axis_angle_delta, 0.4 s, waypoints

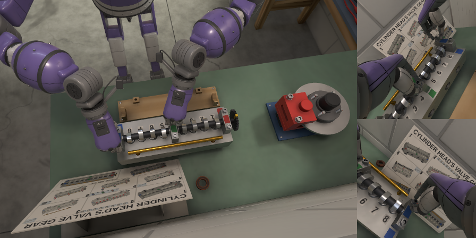R 622 -78 161, 0 0 -100, 99 15 0, 8, tips 16 32 124, 16 65 126, 6 45 64, -10 43 57. L 569 102 162, 0 0 -100, -90 44 0, 7, tips 15 -32 124, 16 -63 125, 7 -44 65, -10 -42 58. Base. Camera 843 51 868, -35 9 -93, 19 98 3

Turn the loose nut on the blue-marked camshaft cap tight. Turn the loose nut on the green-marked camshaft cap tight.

right position: -0.4 1.7 0.1; rotation: -0.03 0.57 0.82 0.2; gripper: 0.8; thumb: -0.1 -0.2 0.0; index: 0.0 -0.1 0.0; middle: 0.0 -0.1 0.7; ring: 0.0 -0.2 0.9
left position: 0.6 1.6 0.1; gripper: 0.8; thumb: 0.0 0.1 0.0; index: -0.1 0.0 0.0; middle: 0.0 0.1 0.7; ring: 0.0 0.2 0.7
base: 0.0 0.0 0.0
